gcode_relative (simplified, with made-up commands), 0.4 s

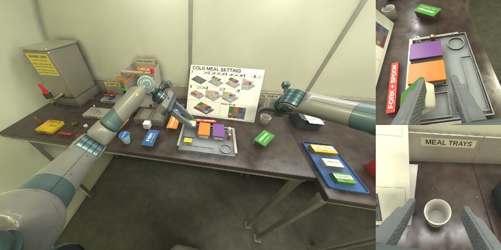R 820 -327 91, 70 -11 -70, -16 -99 0, 83. L 648 92 108, 1 -73 -68, -100 -1 -1, 45. Base. Camera 129 15 545, 74 12 -66, 17 -99 0

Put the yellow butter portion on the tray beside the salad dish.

T1 G91 G1 X2.7 Y-0.9 Z-2.7
T2 G91 G1 X84.3 Y-11.6 Z-15.6 A0.4 B0.3 C1.2 S47.3
M100 (base) 1.1 -0.1 -0.1
